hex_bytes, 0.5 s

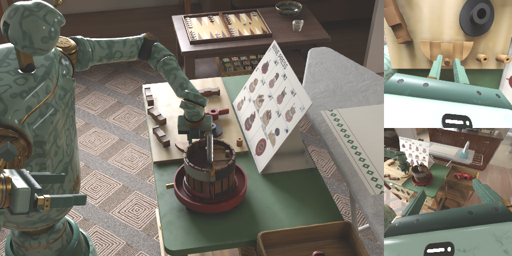R -263 721 779, 82 38 43, 54 -26 -80, 110. L -15 1116 1430, 1 95 31, 100 0 -4, 27. Base. Camera 1172, -2 60 80, 100 3 0

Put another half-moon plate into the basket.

8008008008008008000007D17FB888800800800C20800800800
